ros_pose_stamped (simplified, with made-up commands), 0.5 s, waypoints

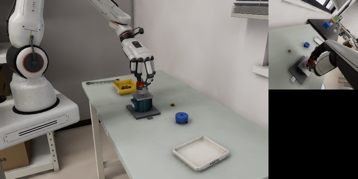R 503 -114 950, -1 0 -100, -3 -100 0, 27, tips 22 43 176, 34 88 177, 9 95 177, -14 61 79, -31 60 72. Camera -153 -892 1314, 57 73 -37, 78 -62 -4
pose: {position: {x: 0.5028, y: -0.1136, z: 0.9504}, orientation: {x: 1.000, y: -0.015, z: -0.007, w: 0.001}}
gripper: {position: 0.0267}
thumb: {thumb_x: 0.0218, thumb_y: 0.0435, thumb_z: 0.1760}
index: {index_x: 0.0336, index_y: 0.0884, index_z: 0.1773}
middle: {middle_x: 0.0090, middle_y: 0.0946, middle_z: 0.1770}
ring: {ring_x: -0.0143, ring_y: 0.0610, ring_z: 0.0794}
little: {little_x: -0.0315, little_y: 0.0598, little_z: 0.0721}

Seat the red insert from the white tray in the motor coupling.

pose: {position: {x: 0.5029, y: -0.1137, z: 0.9499}, orientation: {x: 1.000, y: -0.010, z: -0.005, w: -0.001}}
gripper: {position: 0.0594}
thumb: {thumb_x: 0.0213, thumb_y: 0.0278, thumb_z: 0.1764}
index: {index_x: 0.0331, index_y: 0.1074, index_z: 0.1780}
middle: {middle_x: 0.0092, middle_y: 0.1109, middle_z: 0.1776}
ring: {ring_x: -0.0143, ring_y: 0.0579, ring_z: 0.0874}
little: {little_x: -0.0302, little_y: 0.0568, little_z: 0.0799}
